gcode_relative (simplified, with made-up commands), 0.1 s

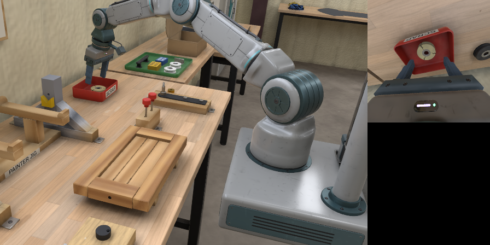R 729 -317 67, 21 -4 -98, 17 98 0, 77. Base. Camera 133 819 514, 19 -88 -44, -96 -25 8

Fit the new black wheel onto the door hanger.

G91 G1 X7.1 Y21.2 Z6.5 A0.2 B0.4 C6.7 S82.4
